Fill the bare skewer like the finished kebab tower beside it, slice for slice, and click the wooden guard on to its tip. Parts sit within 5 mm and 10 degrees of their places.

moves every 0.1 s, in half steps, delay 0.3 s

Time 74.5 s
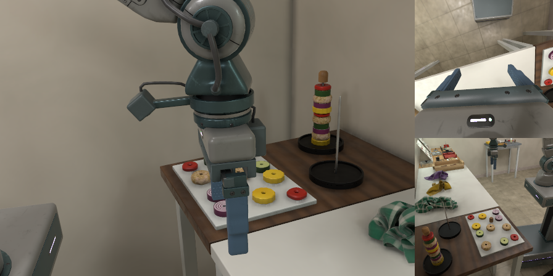C521 R503567360501600501487499599110e426467374

hold
R500500507499498502500
R499498519498492506500
R496496541497480508500
R495496564496466509500
R495494581497454512500
R497494590495444514500
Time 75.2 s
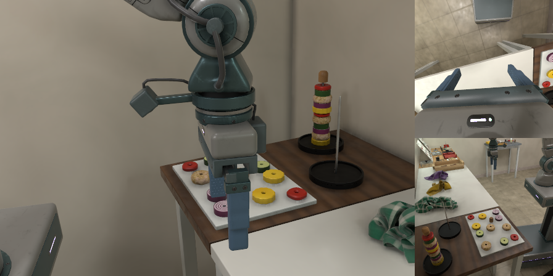C521 R502567364497600499480500598110e427467375

R498494588494440513500
R497494583492438512500
R496494577489438512500
R498494574489438512500
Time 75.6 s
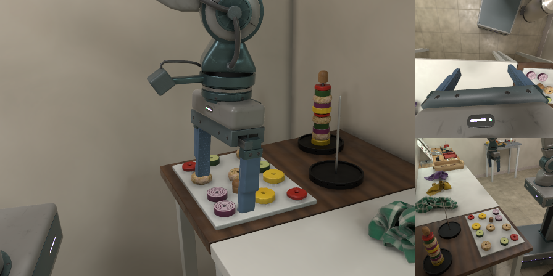C521 R501566382490599493445500583110e429468379

R500494570489438509500
R501494569487438508500
R501496569485438507500
R501494569485438504500
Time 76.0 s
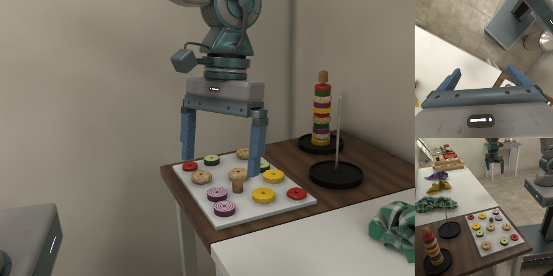C521 R501564398488597480414500551110e432469384

R500494568486438503500
R500494568486438500500
R500496568486438500500
R500496568485438497500
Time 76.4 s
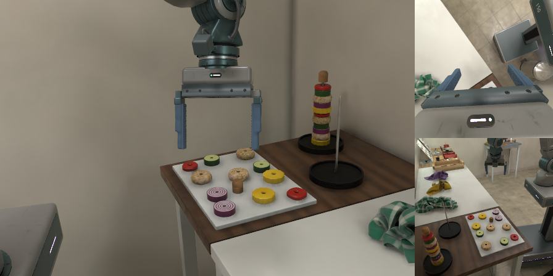C521 R500563412497594466400500508110e434471390

R500494568486438495500
R499494572485438494500
R499496572486438493500
R498496574488438492500
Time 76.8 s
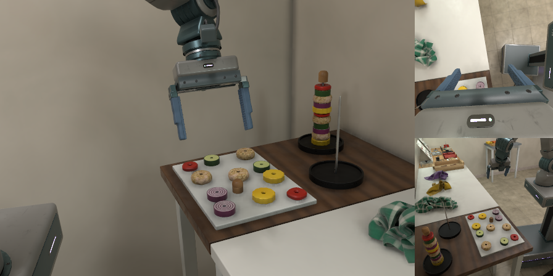C521 R500562426516590459407500463110e433471396

R497494575491438489500
R496494577491438489500
R496494580492438487500
R497496583493438485500
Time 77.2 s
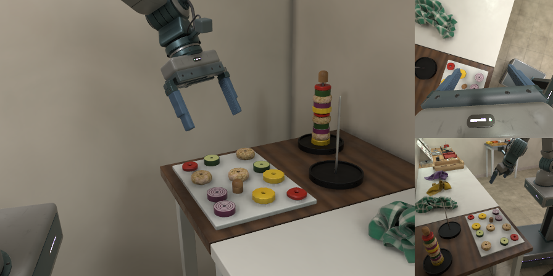C521 R500561442540584464433500426110e430471400

R494494590496436485500
R492494596496436485500
R491494598497442486500
R492496594501450488500
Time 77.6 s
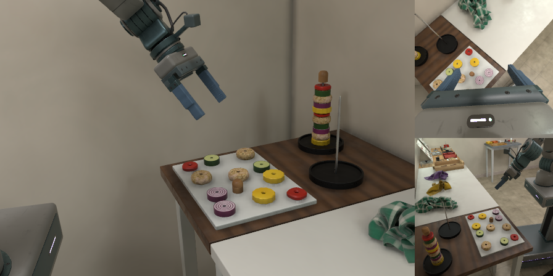C521 R499560459561578482472500404110e428471402

R495496574501462491500
R496496548501476496500
R496496527501488498500
R499498512501496498500
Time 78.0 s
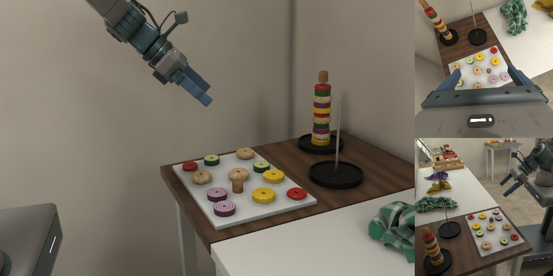C521 R497559478570572506508500400110e427472405

hold
hold
hold
hold
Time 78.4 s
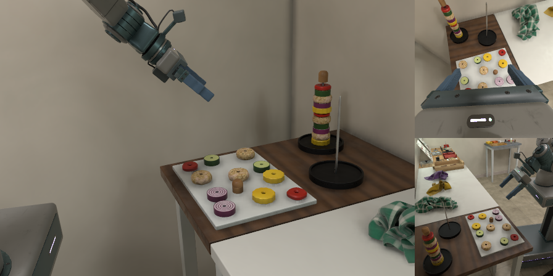C521 R497559482570571510514500401110e428472406

hold
R506508495500500500461
R515518489
R530536477500502500500
R544552467500504500500
R555568458500504500500
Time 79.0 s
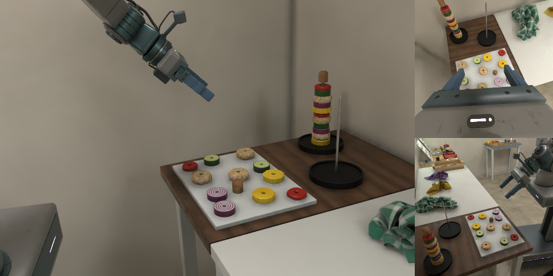C521 R498561481570571510514500401071e429473406

R560578454500504500500
R560584454500506500500
R558586457502506501500
R557588459502506501500
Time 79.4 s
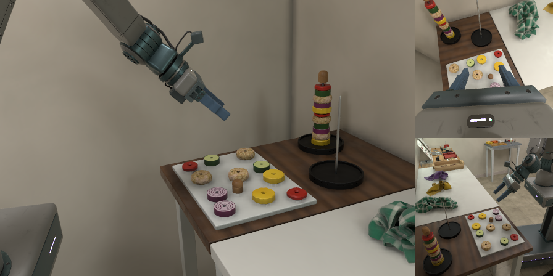C521 R509574473571571507511500401071e436476408

R553590461500506500500
R544586467
R535574473500502500500
R524552480500502500500
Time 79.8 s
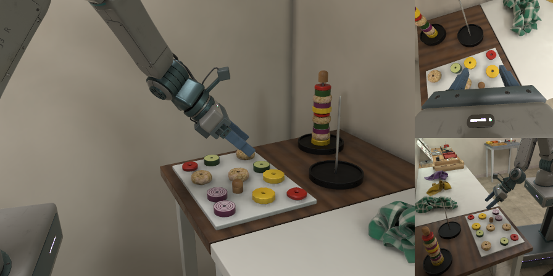C521 R521592464570571504506500400071e447485413

R512532489
R505514496
hold
hold
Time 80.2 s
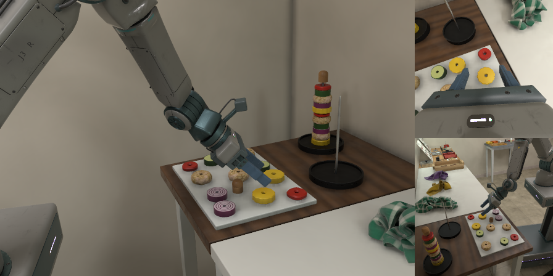C521 R527604460571571503505500400071e455492416

hold
hold
R500500500
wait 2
R500508500500500500497
R501520498
R503536499500500500497
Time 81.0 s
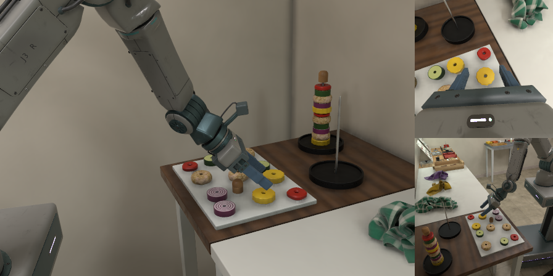C521 R527605460571571503505500400071e455492416

R503544499
R501538498500500500497
R499526497
R498512499500500500497
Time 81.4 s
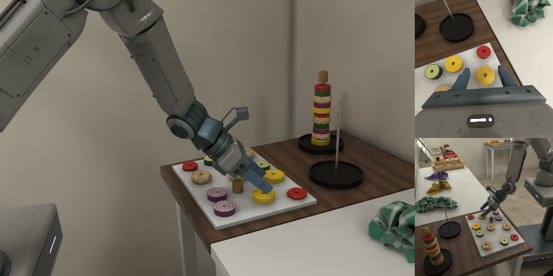C521 R527610460571571503505500400065e458497418

hold
R500500500500500500497
hold
R500500500500500500497
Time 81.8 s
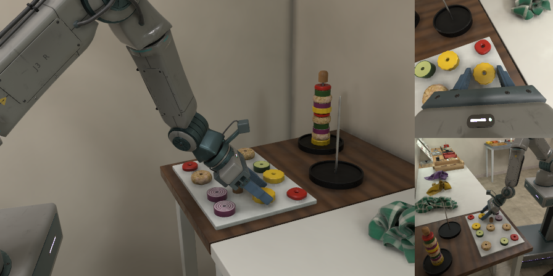C521 R527615460571571503505500400059e460499419

hold
R500498500500500500497
R500488500
R502474501
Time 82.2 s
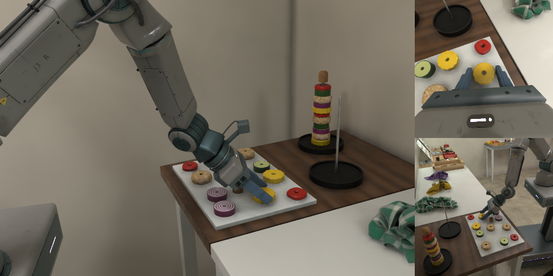C521 R528615460571571503505500400053e460499419

R507450507
R517428514
R527412524500498500500
R536406532500496500500
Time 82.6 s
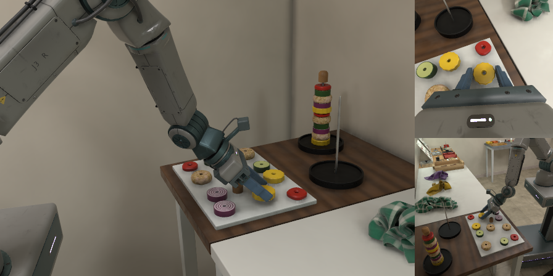C521 R528612460571571503505500400052e458496417

R545406540500496500500e491480477
R550408544500494500500
R556414546500494500500
R559416548500494500500
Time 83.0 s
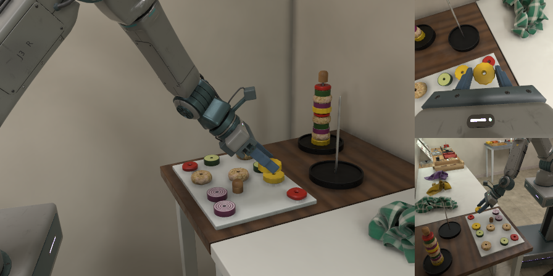C521 R534593466570571505507500400052e453489414

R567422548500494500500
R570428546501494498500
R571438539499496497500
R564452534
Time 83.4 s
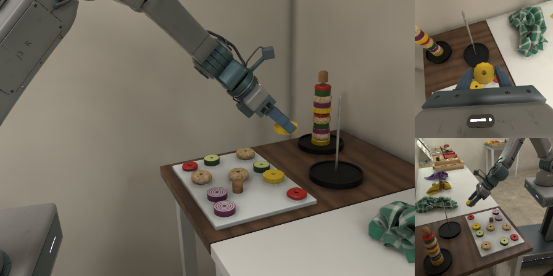C521 R545575476570571507510500401052e457491411

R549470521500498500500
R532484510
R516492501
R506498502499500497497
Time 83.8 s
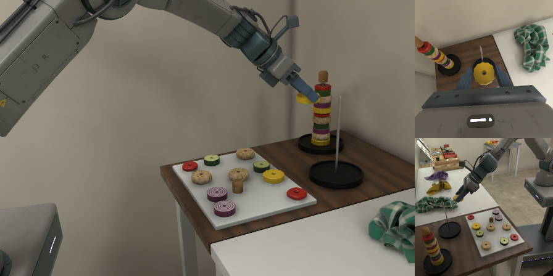C521 R559564484570571509513500401052e463499414

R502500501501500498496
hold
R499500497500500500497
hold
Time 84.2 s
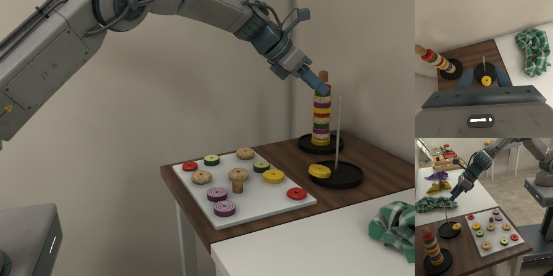C521 R562562484570571509513500401046e465501414

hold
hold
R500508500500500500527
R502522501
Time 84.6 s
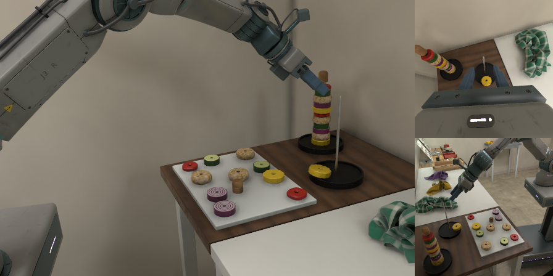C521 R562562484570571509513500401043e465501414

R504544501499500502500
R506564499499500504500
R508584498500500507500
R508596498499500512500
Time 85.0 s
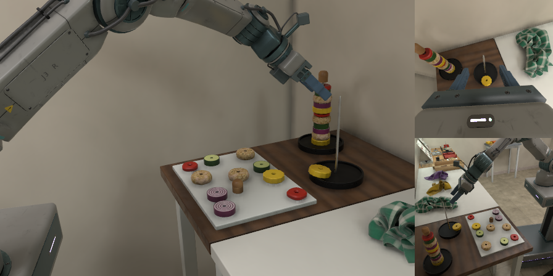C521 R563567484570571509513500401070e465502415

R507602500499500512500
R506602499499500512500
R504590501499500509500e527554506
R503574499498500506500
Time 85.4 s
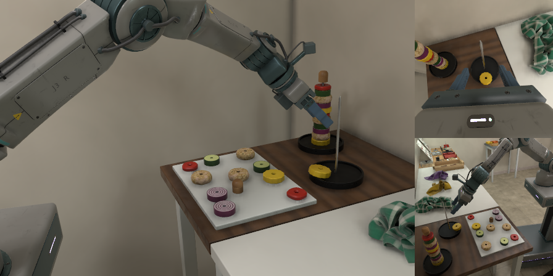C521 R564586484565576509513500401070e471512417

R501552498
R500530500
R500514500
hold
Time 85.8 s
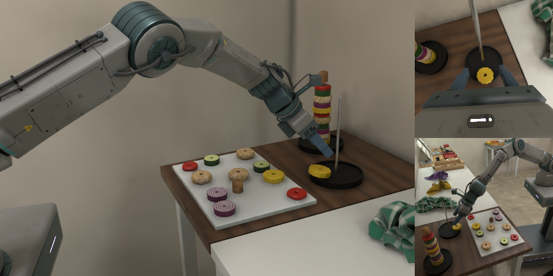C521 R565602484561579508513500401070e475521419

hold
hold
hold
hold
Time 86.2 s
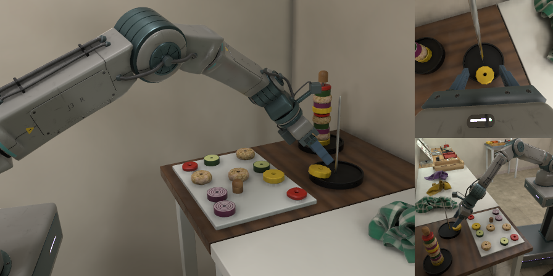C521 R565604484561579508513500401070e475522420

R500508500500500500497
R500520500500500500496
R500536500
R501544498500498500497
R501538498
R500526500500500500497
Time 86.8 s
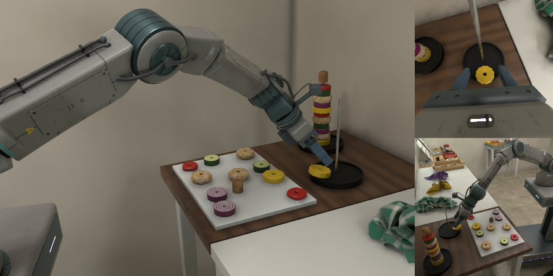C521 R565607484561579508513500401066e476524420

R499512502
R500504500500500500497
R501500498
R501500498500500500497
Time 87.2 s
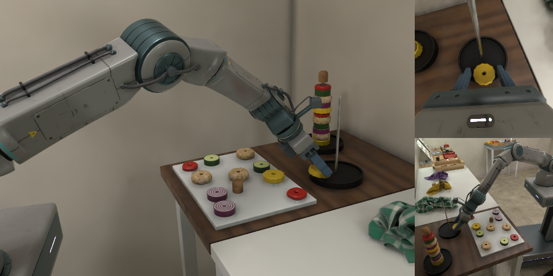C521 R565614484561579508514500401060e476527422

R500500500
R500498500500500500497
R498498499
hold
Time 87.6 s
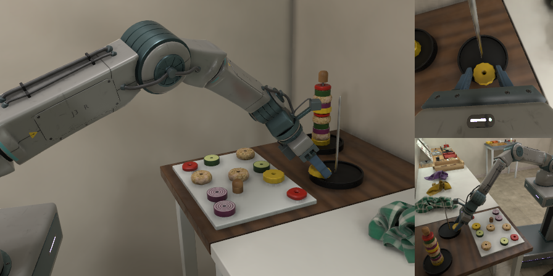C521 R565614484561579508514500401054e477527422

R500500500
R500498500
R500490500
R500478500
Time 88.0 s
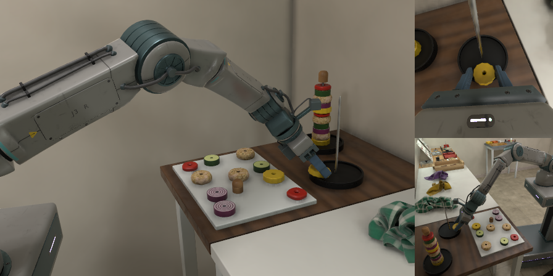C521 R565614484561579508514500401052e476527422

R498458499
R496436499501500498500
R493414500501500496500
R491402499500500493500
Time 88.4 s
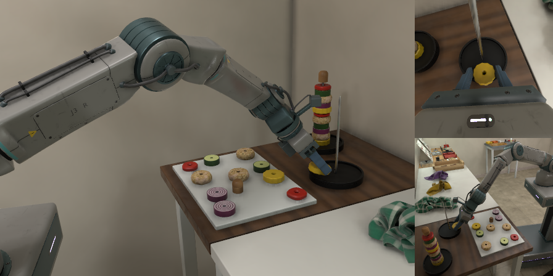C521 R565610484561579508514500401052e476525421

R491398499502500489500
R490396500502500489500
R488396499502500489500
R490398500501500491500
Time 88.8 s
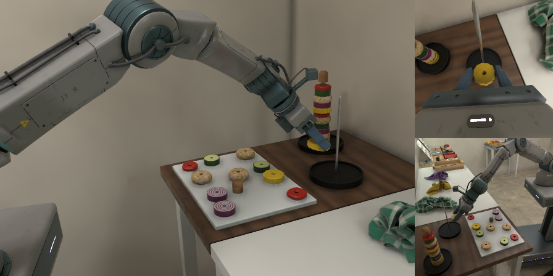C521 R564590484565576509514500401052e471512418

R494410498500502493500
R496426499e489478485
R500448500
R503466499
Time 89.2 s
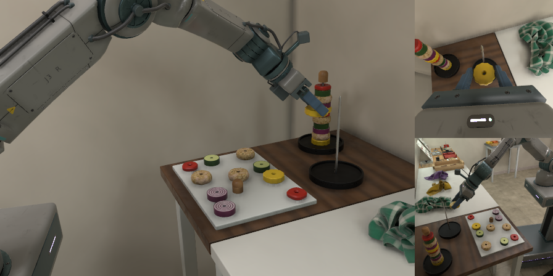C521 R562570484570571510513500401052e465502415

R500486500
R500496500
hold
hold
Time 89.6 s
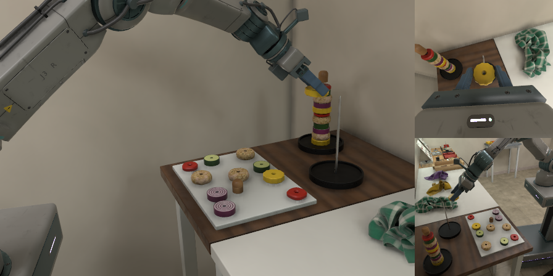C521 R561562484570571509513500401052e464500413

hold
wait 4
R513500502
R528500505
R547502506
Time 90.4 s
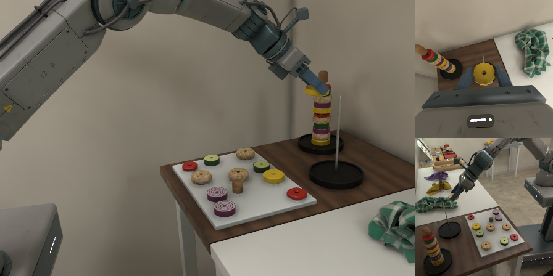C521 R562562484570571509513500401052e464500413

R556500507
R552500506
R540502505
R522504503
